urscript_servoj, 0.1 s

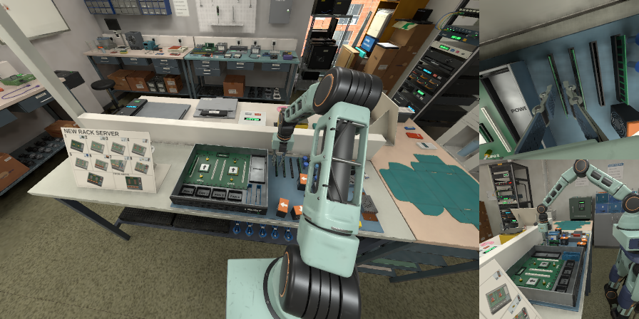R joints 18 49 14 88 -15 45 10, 581 -83 44, 0 0 -100, -15 -99 0, 18. Torso joints 441. Base. Head -1 47. Camera 0 134 697, 68 -1 -73, -2 -100 0
servoj([0.3128, 0.8489, 0.2409, 1.5393, -0.2596, 0.7861, 0.1808])
rq_move(222)
set_torso([0.441])
set_base([0.000, 0.000, 0.0000])
set_head([-0.0182, 0.8200])

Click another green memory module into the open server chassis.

rq_move(255)
set_base([0.000, 0.000, -0.0001])
